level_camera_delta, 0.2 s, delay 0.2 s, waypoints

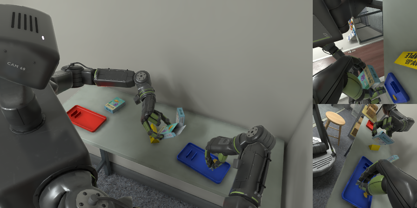R 212 722 520, -2 100 1, -80 -2 60, 0, tips 17 39 125, 24 53 126, 7 51 127, -10 43 56, -22 42 51. L 39 662 625, 76 44 -48, 54 -1 84, 51, tips 15 -14 124, 24 -80 125, 6 -80 125, -10 -43 56, -22 -42 51. Base. Camera 773, 1 65 76, 100 -1 0

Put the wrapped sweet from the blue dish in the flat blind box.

R500470500500501500501t499515495i498494498m499490495r500500500l501499501 L501500500500499501485t501483498i499507500m500509498r500500500l500500500 B500500500
